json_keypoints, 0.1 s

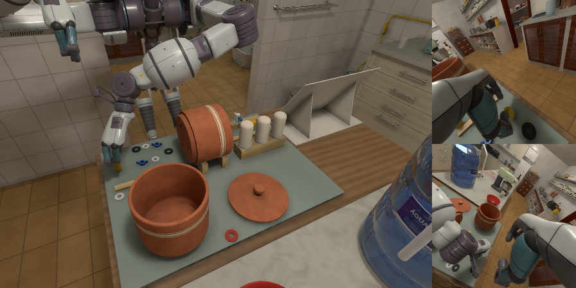R 535 -334 401, 1 0 -100, 100 0 1, 29, tips 24 24 133, 25 92 135, 9 54 93. L 622 -317 77, -5 -15 -99, -92 39 -1, 20, tips 24 -30 133, 25 -86 135, 9 -55 93. Base. Camera 1314 -276 656, -68 35 -64, 44 90 2
{"right": {"points": [534.5, -333.7, 520.7, 511.0, -334.3, 400.5, 559.7, -334.4, 400.9], "thumb": [23.8, 24.1, 133.0], "index": [24.5, 92.0, 135.2], "middle": [8.5, 54.3, 92.8]}, "left": {"points": [628.7, -298.6, 195.3, 604.2, -309.6, 76.7, 640.6, -324.9, 77.1], "thumb": [24.3, -30.4, 133.5], "index": [25.5, -86.1, 135.3], "middle": [8.7, -54.6, 92.6]}, "base": [0.0, 0.0, 0.000]}

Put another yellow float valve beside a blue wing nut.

{"right": {"points": [534.7, -333.9, 519.9, 511.1, -334.5, 399.7, 559.7, -334.6, 400.0], "thumb": [23.9, 24.4, 133.0], "index": [24.6, 91.9, 134.5], "middle": [8.5, 54.4, 92.6]}, "left": {"points": [628.1, -299.0, 208.3, 603.0, -309.4, 89.8, 639.6, -324.8, 90.0], "thumb": [24.3, -30.1, 133.1], "index": [25.5, -86.0, 135.3], "middle": [8.8, -54.7, 92.6]}, "base": [-0.1, 0.0, 0.000]}
